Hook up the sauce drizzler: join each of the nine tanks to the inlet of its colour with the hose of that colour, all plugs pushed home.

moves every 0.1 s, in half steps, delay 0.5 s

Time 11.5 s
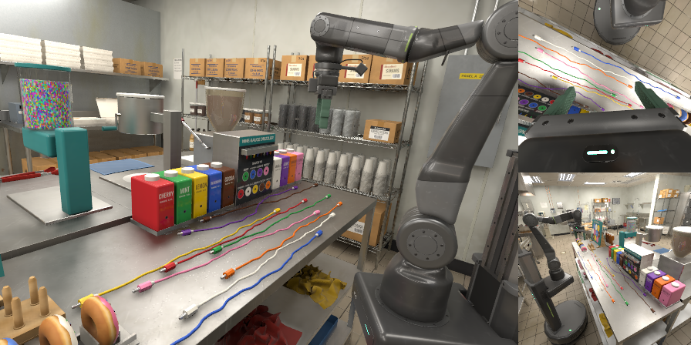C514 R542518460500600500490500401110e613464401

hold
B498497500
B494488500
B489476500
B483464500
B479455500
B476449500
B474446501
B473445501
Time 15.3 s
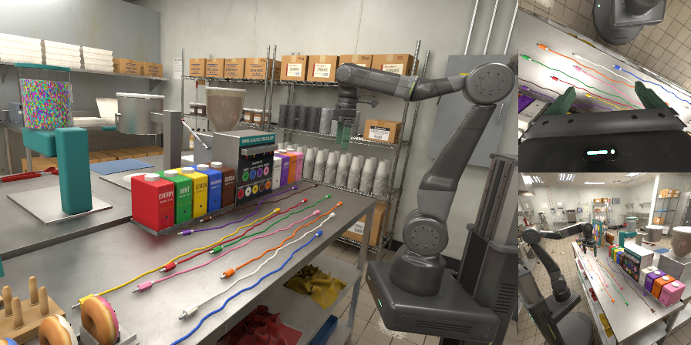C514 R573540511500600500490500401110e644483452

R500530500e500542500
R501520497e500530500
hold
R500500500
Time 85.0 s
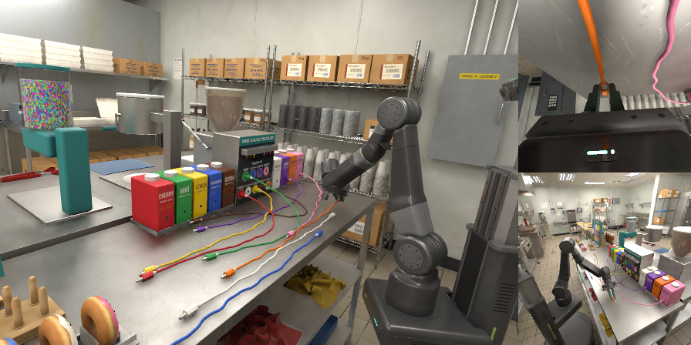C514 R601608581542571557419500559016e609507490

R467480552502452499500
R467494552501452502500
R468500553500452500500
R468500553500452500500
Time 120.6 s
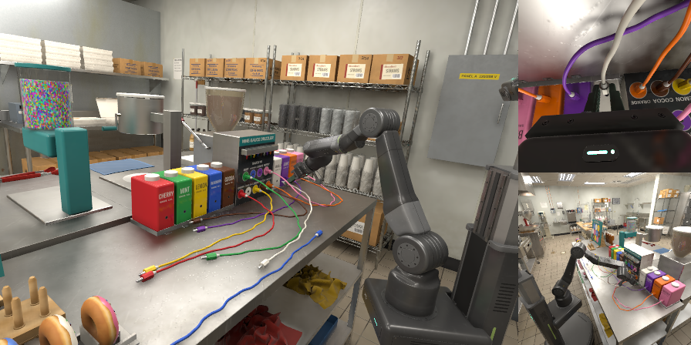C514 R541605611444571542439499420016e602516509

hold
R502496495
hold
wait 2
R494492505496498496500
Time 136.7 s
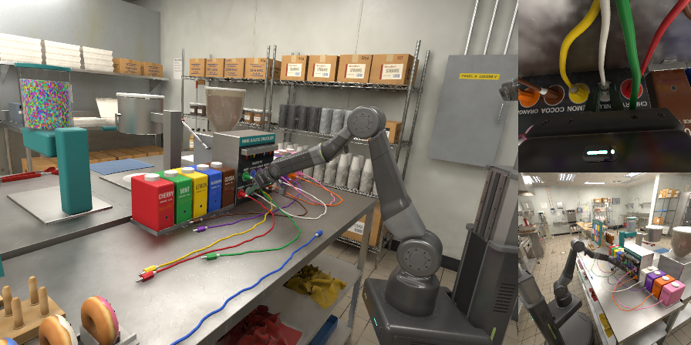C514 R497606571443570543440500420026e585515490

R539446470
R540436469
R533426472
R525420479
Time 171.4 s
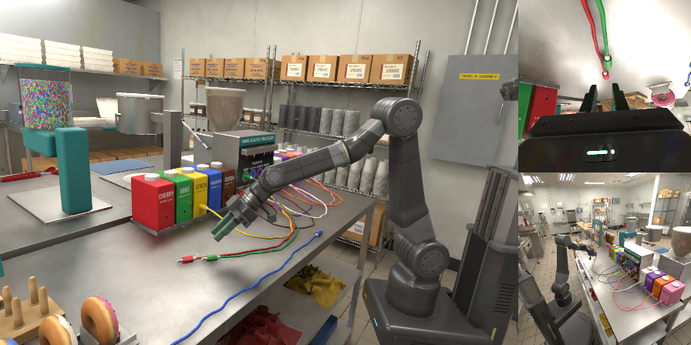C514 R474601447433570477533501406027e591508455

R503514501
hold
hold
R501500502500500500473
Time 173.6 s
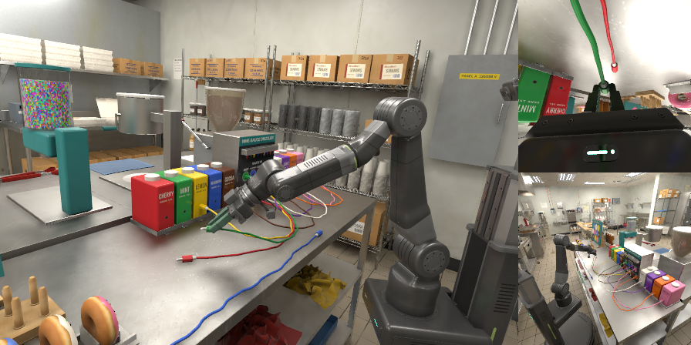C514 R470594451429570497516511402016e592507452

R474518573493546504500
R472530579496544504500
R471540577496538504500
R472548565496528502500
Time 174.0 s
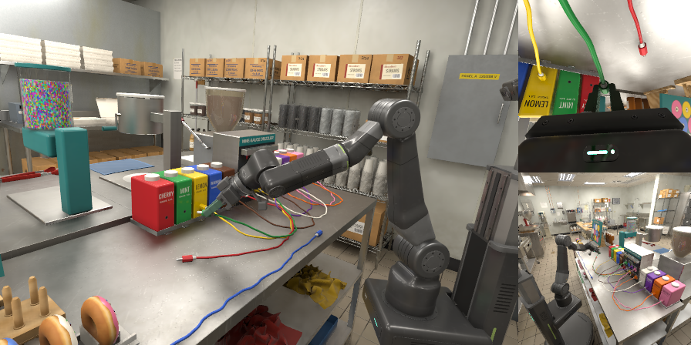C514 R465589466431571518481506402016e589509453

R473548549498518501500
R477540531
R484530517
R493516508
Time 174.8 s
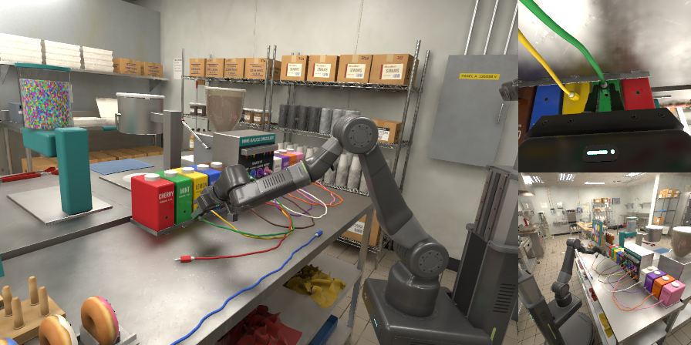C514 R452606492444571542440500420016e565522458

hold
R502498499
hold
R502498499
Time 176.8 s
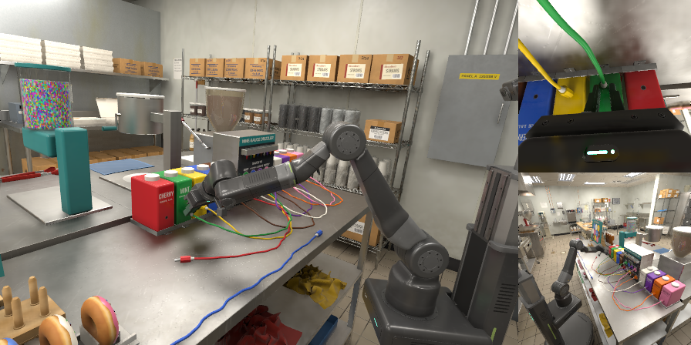C514 R444604497447573543438501422016e559527460

R487498509503500505500
R494498505502500504500
R501498502499500503500
R501498502
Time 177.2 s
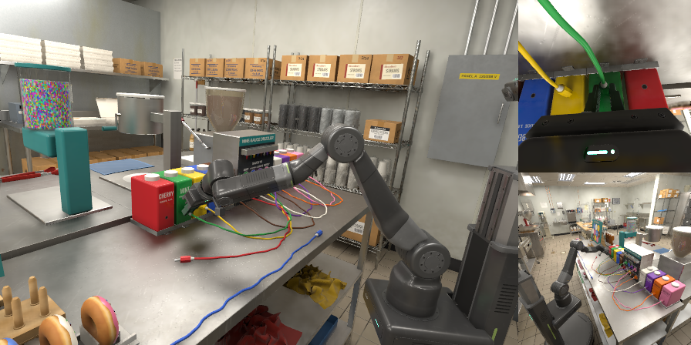C514 R443604498447573543438501422016e558529460

hold
R502498504500500500500
hold
R501498502
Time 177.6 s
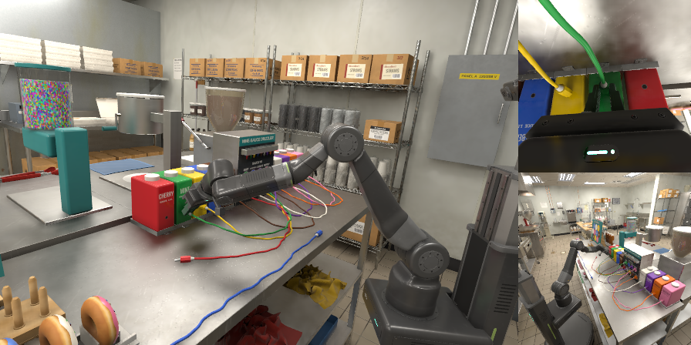C514 R443604498447573543438501422016e558528460

R501498502501500502511
hold
hold
hold
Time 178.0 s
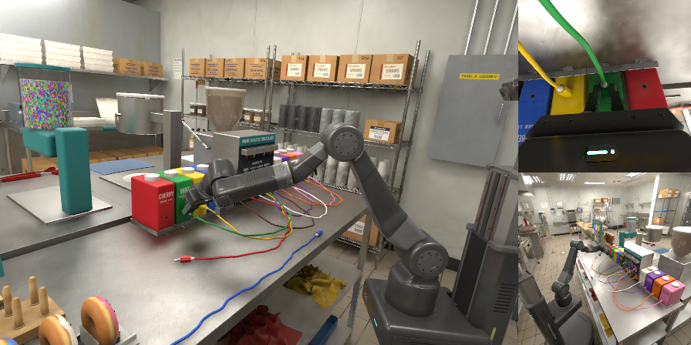C514 R443604498447574542438500422016e559527460

R504496498
R513486491
R522474482500498500500
R529470468500492500500
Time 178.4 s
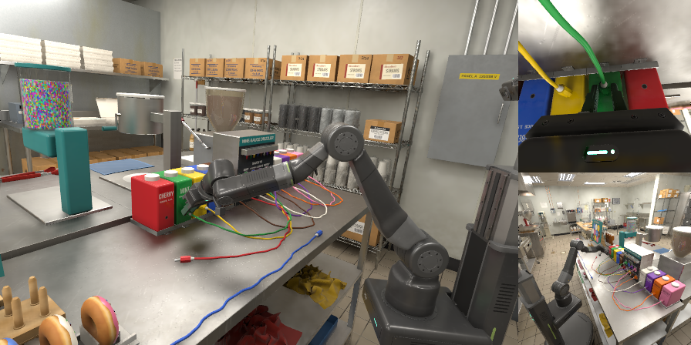C514 R443604498447573542438500422027e559527460

R529474455500482500500
R524486439500470500500
R518496429501460502500
R516502423501456502500
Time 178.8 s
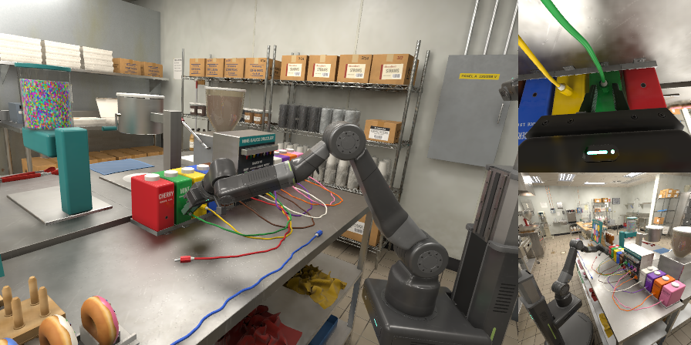C514 R445602497446573542438500421027e560526460

R517502422501454502500
R517504422501454502500
R517504422500454500500
R517504420498454501500
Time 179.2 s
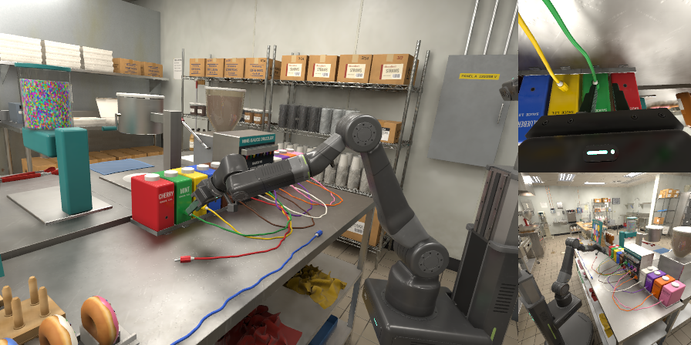C514 R450598485440573532453500412027e568520457

R517502422498454501500
R518504424500452500500
R518502424501454502500
R517502434499460503500
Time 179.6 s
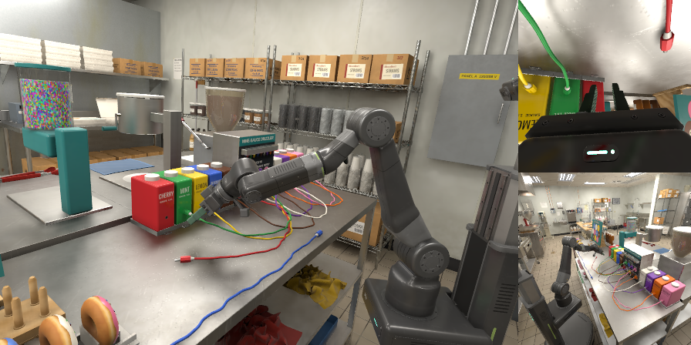C514 R454599466431572507490501400027e576515454

R515500448498468501500
R508500471499482498500
hold
R503500501500498500500
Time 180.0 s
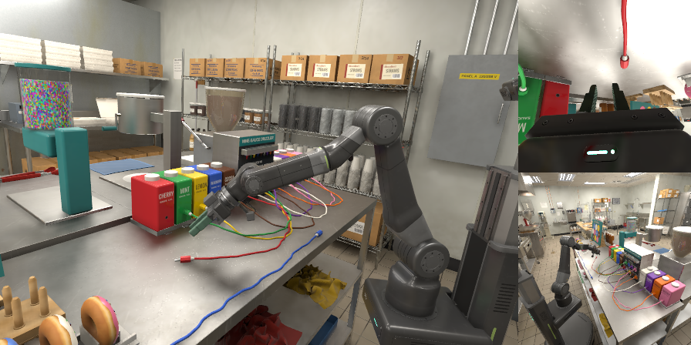C514 R457600451431571485521500402027e578514453

hold
R501498502
R500500500500502500500
R495514498500508500500
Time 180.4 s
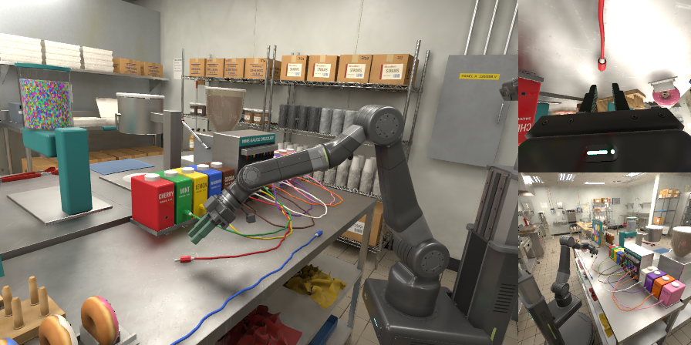C514 R459601441435571472539500408027e579513453

R487530497500512500500
R485540496500514500500
R486544498500514500500
R490538498501510502500
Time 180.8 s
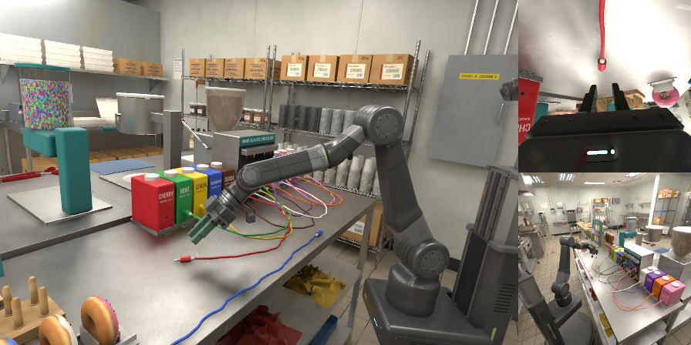C514 R459601441435571472539500408027e579514453

R496534500
R500526500
R501520502
hold
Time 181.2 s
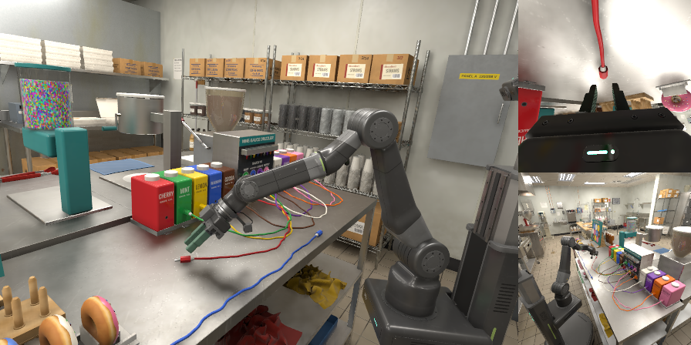C514 R455609441433571479530500405027e573517450

R503500501
hold
R502498499500500500473
hold
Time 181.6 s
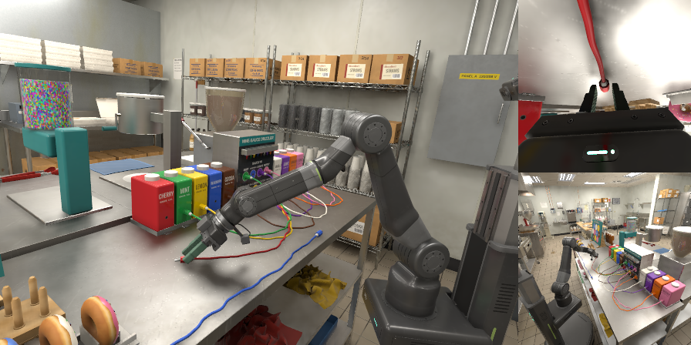C514 R454616441432571481528500404027e570519449

hold
hold
hold
hold
hold
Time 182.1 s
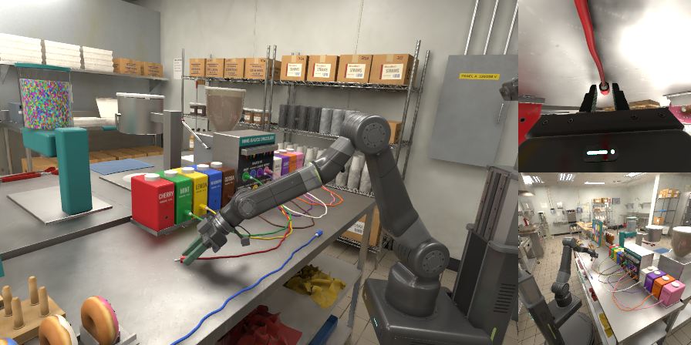C514 R455616440432571481528500404027e570519449

hold
R501470502500502500500
R500440504500504500500
R498418514500514500500
R495414527500524500500
R490428538500536500500
R485448547498544501500
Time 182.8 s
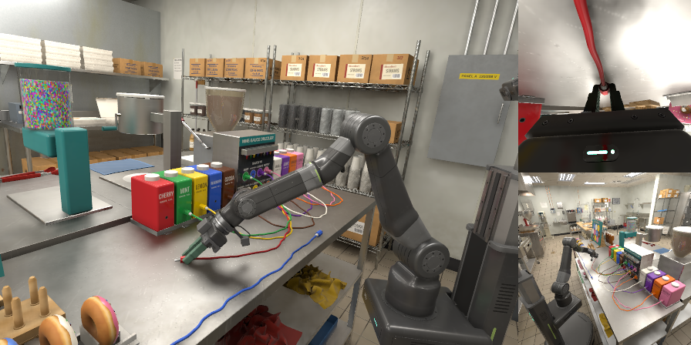C514 R454616440432571481528500404017e570519449

R483472551499548503500
R483490555501550502500
R484502557501550502500
R484506562500550500500
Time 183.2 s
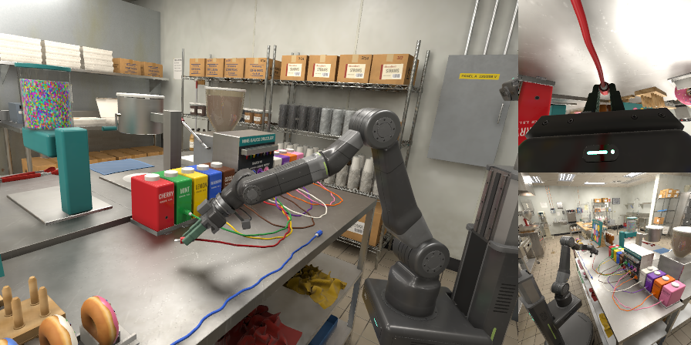C514 R453598445430571490514500401017e577515449

R483514564500548500500
R481526565501544502500
R478536560501534502500
R476540550500522500500
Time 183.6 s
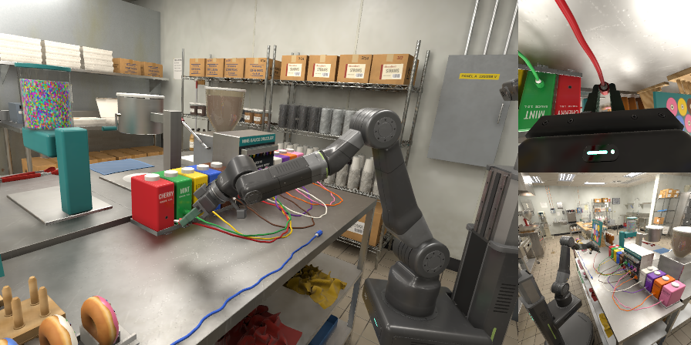C514 R450594455431571512483500402017e575516449

R477538534500512500500
R483532520
R493516508
R499502503
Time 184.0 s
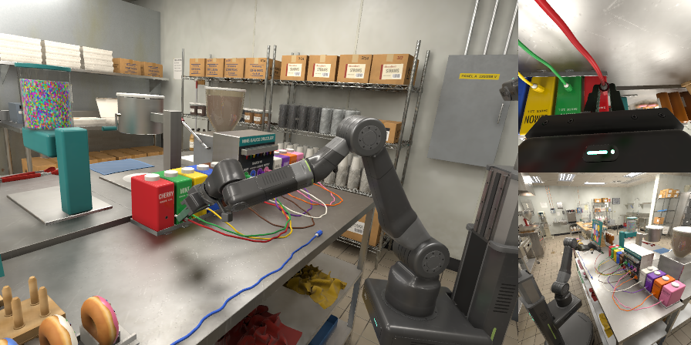C514 R445598470440571538446500416017e563524449

hold
hold
R492494506
R484490512498498501500
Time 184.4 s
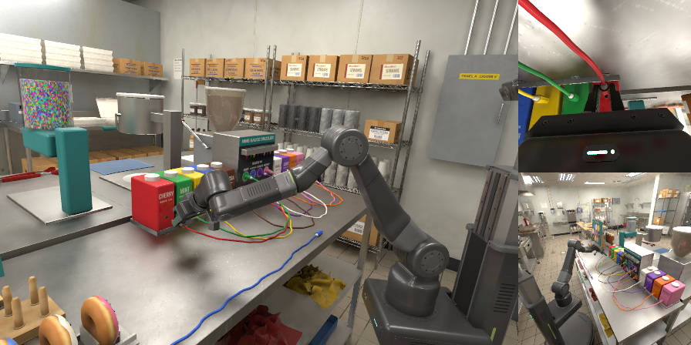C514 R440606476444571543440501420017e557529450

R480492514
R480492514
R481496516
R480496519
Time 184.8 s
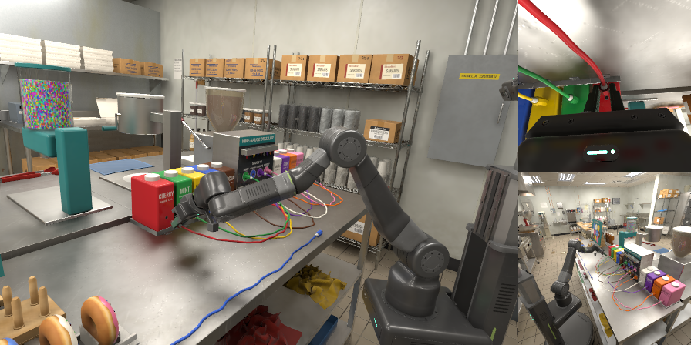C514 R440606477444571543440501420017e557530451

R478496518504500503500
R474498520505500506500
R472498520
R469496524504498507500
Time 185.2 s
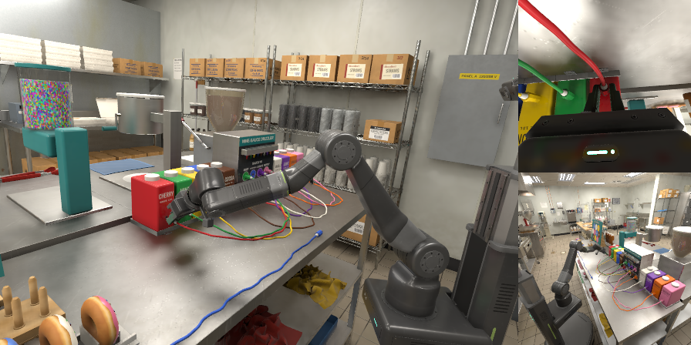C514 R435605480443571542441500420017e554532452

R472498520504498509500
R474498519
R480498514502498508500
R488498508500498504500
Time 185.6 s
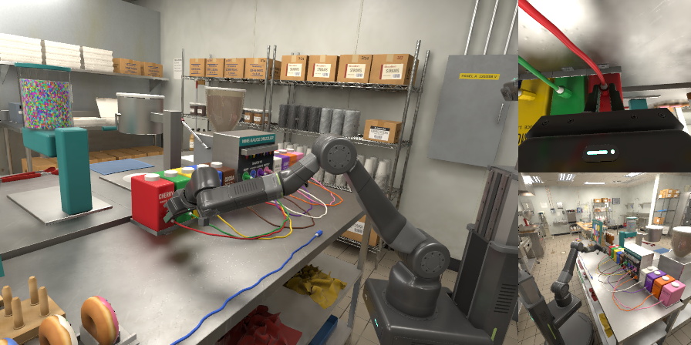C514 R432605482444570543440501420016e551535452

R496498502501500502500
R502498499500500500500
R504498500
hold
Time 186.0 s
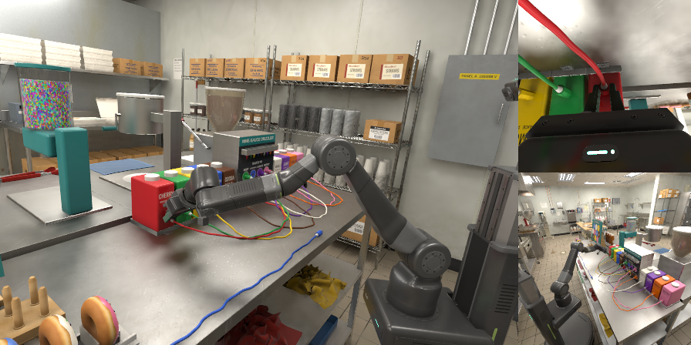C514 R432605483443571543440501420016e551536453

hold
R503498501500500500510
hold
hold
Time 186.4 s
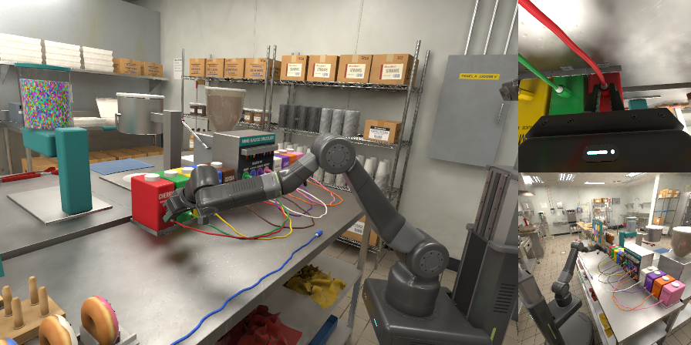C514 R432605483444571542440501420016e551535453

hold
hold
hold
R509492496
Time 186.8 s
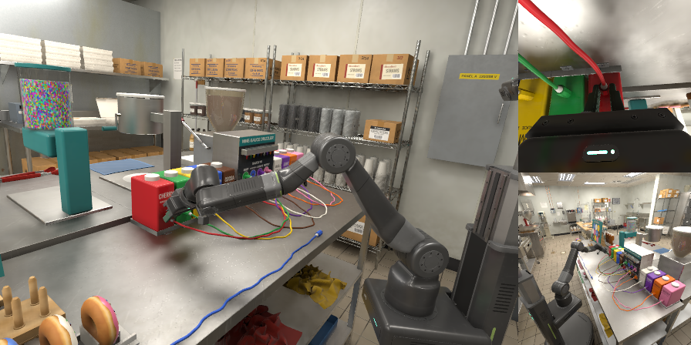C514 R432605483444571542441501420018e552535453

R521478488
R540470487500506500500
R563472491500516500500
R585480501500526500500
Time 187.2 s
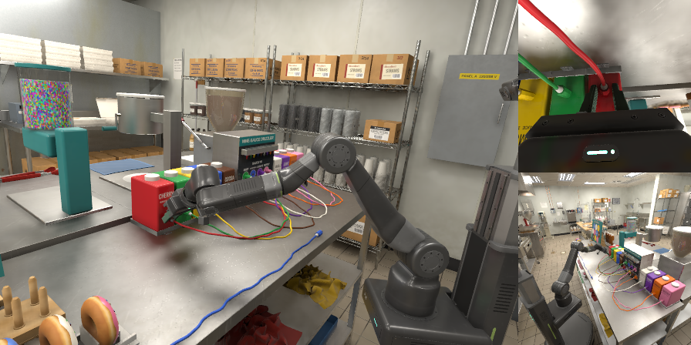C514 R432605482444571542441501419026e552535453

R605490509500536500500
R617498516500542500500
R622500520500544500500
R623502520500544500500
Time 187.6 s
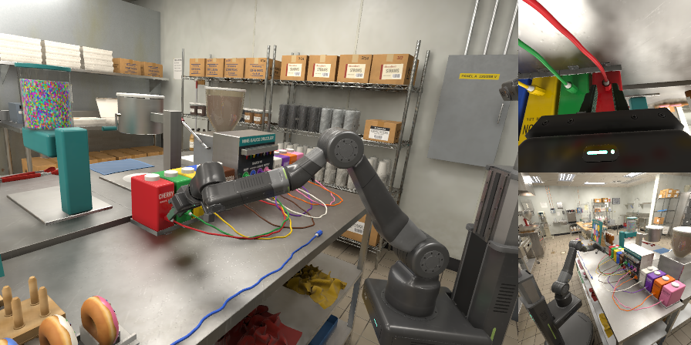C514 R438601480445571544438501422026e556531452

R623502520500546500500
R623502520499546498500
R623502520499546498500
R622502518500546500500
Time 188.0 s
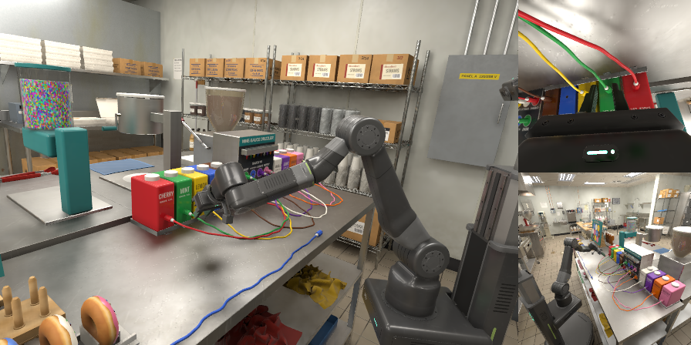C514 R461599482459571557419500441026e567521450

R622502518502546499500
R622502518501546497500
R624502517499546498500
R624502517499546498500
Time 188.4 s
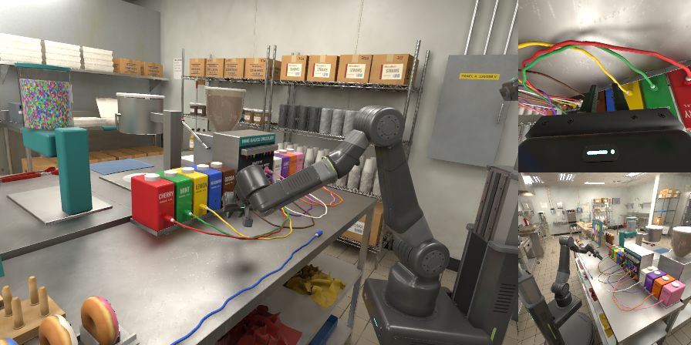C514 R491599487483571568403500476026e581513450

R625502519499546498500
R622502518500546500500
R622500516500546500500
R612500514499542498500
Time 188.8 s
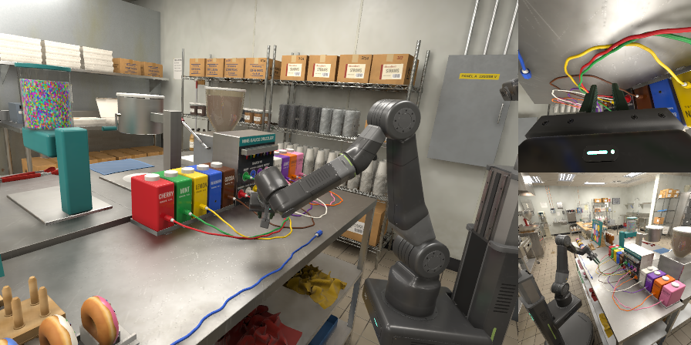C514 R515600490504571571400500506026e588509451

R595502511499536498500
R563502507499526498500
R529500504
hold
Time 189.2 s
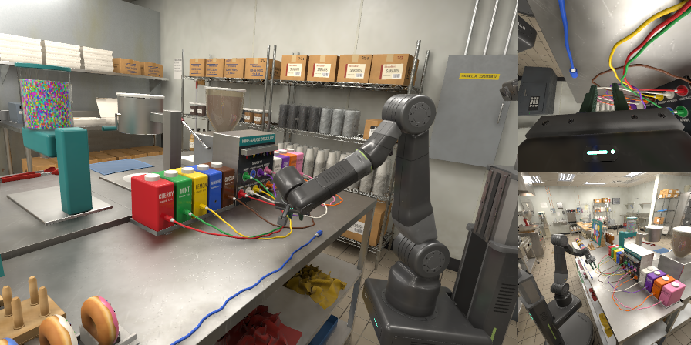C514 R542600494527571566408499539026e598505454

hold
hold
hold
R500500500
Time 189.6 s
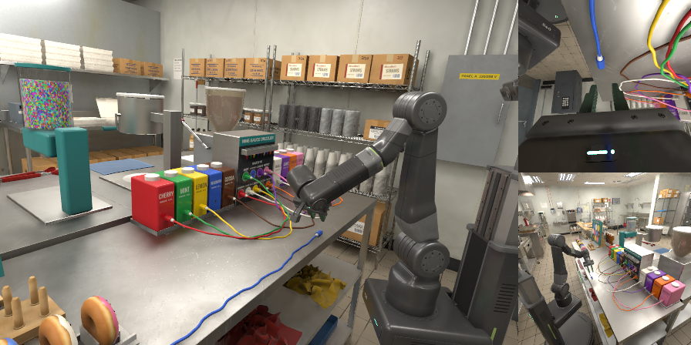C514 R559600496542571557419500559026e607503457

hold
R500500500
hold
R500500500
hold
R504512503
R508534503
R509550505
R509556505500502500500
R507552505
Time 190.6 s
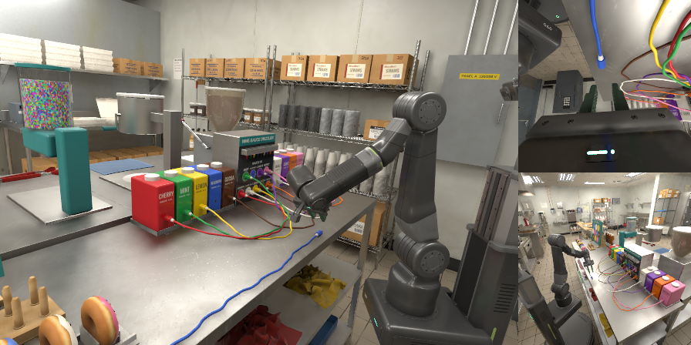C514 R559601496542571557419500559026e606503457

R504538503
R503522501
R503510501
R503502501
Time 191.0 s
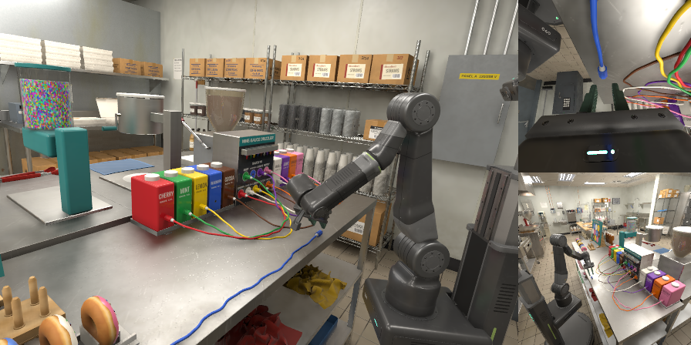C514 R560610497542570557419500559026e600505456

hold
R502500499500500500473
hold
hold
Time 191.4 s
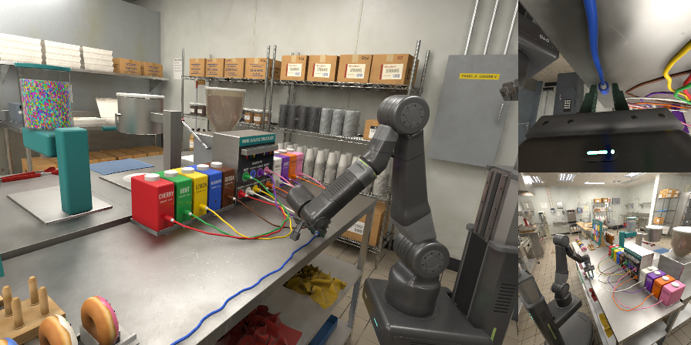C514 R561616497542570557420500559026e596506456

hold
hold
hold
hold
hold
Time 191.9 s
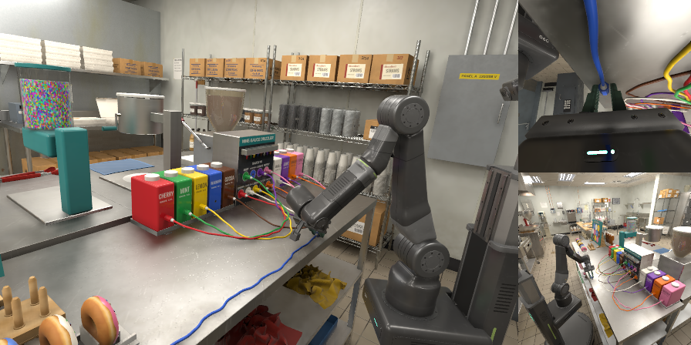C514 R561616497542570557420500559016e595506456

R501472502
R500442504500496500500
R493420512499490503500
R486408525500482500500
R476408541502470499500
R467420550502460499500
R461440557500456500500
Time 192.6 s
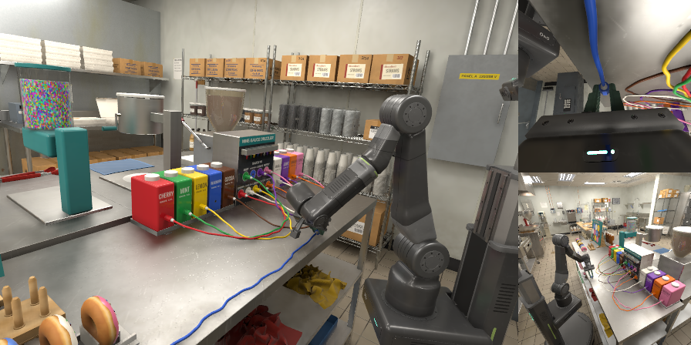C514 R561612498542571557419500559016e597505456

R458460563500452500500
R456478564503452501500
R456488564503452501500
R456494564500450500500
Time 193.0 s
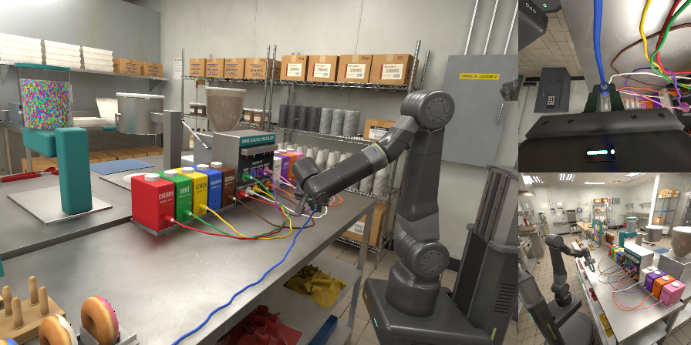C514 R556593504531571563410500544016e612502458

R455496567500450500500
R453496568501452502500
R451496569501452502500
R449496569501452502500
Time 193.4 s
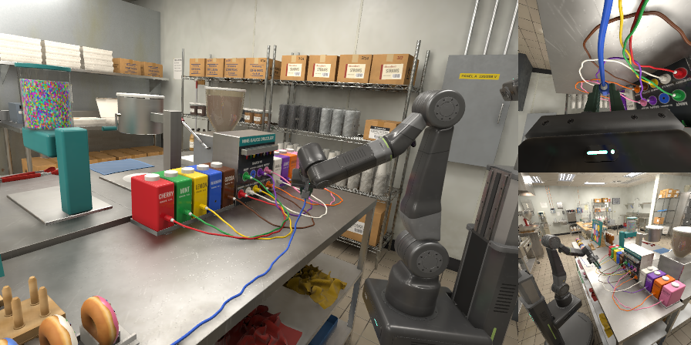C514 R547585518507571570400501510016e620500460

R449496572498452501500
R449496572498452501500
R449494574500456500500
R447494577501460502500
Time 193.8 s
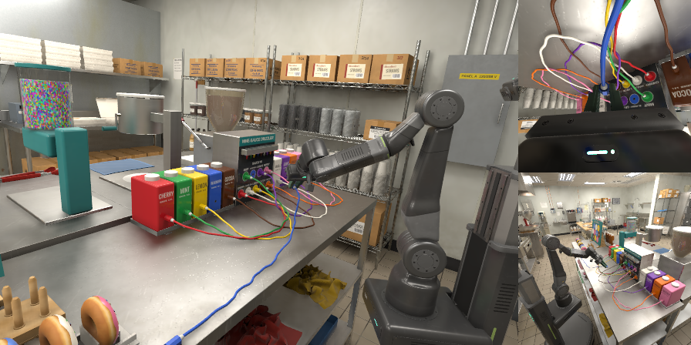C514 R537584533481571568404501473016e622500462

R445498578501462502500
R449508569502468499500
R456518555502478499500
R465526537500488500500
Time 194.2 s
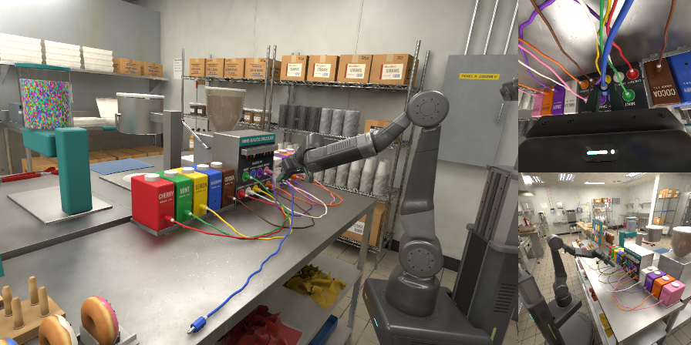C514 R526583549458571556420500440016e617501466

R477530520
R488520508
R497506499
hold
